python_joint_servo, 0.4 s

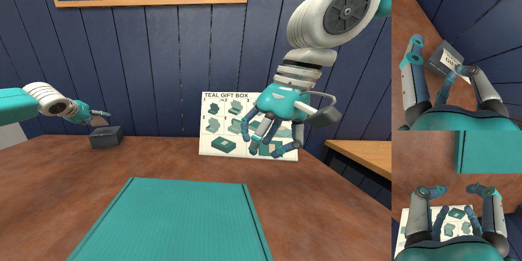R joints 98 55 -99 117 88 -56 39, 425 -143 194, 16 14 -98, 71 67 21, 49, tips 0 -32 123, 32 0 123, 0 31 123, -32 0 123. L joints 42 44 -28 68 14 -44 -132, 714 459 173, 85 24 -47, 45 14 88, 0, tips 0 4 122, 76 0 122, 0 -4 122, -75 0 122. Torso joints 499. Base. Head 0 22. Camera 171 0 330, 93 0 -38, 0 -100 0
right.servo_j([1.712, 0.959, -1.732, 2.047, 1.538, -0.986, 0.683])
right.gripper.move(0.049)
right.move_thumb(0.000, -0.032, 0.123)
right.move_index(0.032, 0.000, 0.123)
right.move_middle(0.000, 0.031, 0.123)
right.move_ring(-0.032, 0.000, 0.123)
left.servo_j([0.740, 0.760, -0.490, 1.181, 0.243, -0.767, -2.302])
left.gripper.move(0.000)
left.move_thumb(0.000, 0.004, 0.122)
left.move_index(0.076, 0.000, 0.122)
left.move_middle(0.000, -0.004, 0.122)
left.move_ring(-0.075, 0.000, 0.122)
torso.move(0.499)
base.move(0.000, 0.000, 0.000)
head.move(0.001, 0.383)

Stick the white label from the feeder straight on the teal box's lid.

right.servo_j([1.710, 0.957, -1.733, 2.040, 1.540, -0.985, 0.678])
right.gripper.move(0.050)
right.move_index(0.032, 0.000, 0.124)
right.move_middle(0.000, 0.032, 0.123)
right.move_ring(-0.032, 0.000, 0.124)
left.servo_j([0.744, 0.756, -0.492, 1.169, 0.244, -0.762, -2.305])
left.move_thumb(0.000, -0.007, 0.116)
left.move_index(0.076, 0.000, 0.121)
left.move_middle(0.000, 0.014, 0.108)
left.move_ring(-0.075, 0.000, 0.121)
base.move(-0.096, 0.000, 0.000)
